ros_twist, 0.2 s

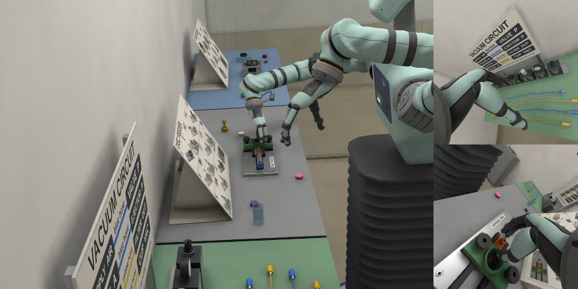R 464 -251 64, -1 0 -100, -12 99 0, 35, tips 4 18 103, 21 66 105, 5 65 105. L 404 521 439, 0 0 -100, -82 -57 0, 81, tips 13 10 103, 18 -89 104, 3 -90 105. Base. Camera 530 1565 922, 5 -90 -43, -100 -2 -7

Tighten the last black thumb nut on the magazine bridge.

right_twist: {linear: {x: -0.031, y: -0.068, z: 0.003}, angular: {x: 0.00, y: 0.00, z: 0.00}}
right_gripper: {position: 0.040}
right_thumb: {thumb_x: 0.034, thumb_y: -0.008, thumb_z: 0.003}
right_index: {index_x: 0.000, index_y: 0.000, index_z: 0.000}
right_middle: {middle_x: 0.000, middle_y: 0.000, middle_z: 0.000}
left_twist: {linear: {x: -0.007, y: -0.002, z: 0.004}, angular: {x: 0.00, y: 0.00, z: 0.00}}
left_gripper: {position: 0.081}
left_thumb: {thumb_x: 0.000, thumb_y: 0.000, thumb_z: 0.000}
left_index: {index_x: 0.000, index_y: 0.000, index_z: 0.000}
left_middle: {middle_x: 0.000, middle_y: 0.000, middle_z: 0.000}
cmd_vel: {linear: {x: 0.000, y: 0.000}, angular: {z: 0.00}}
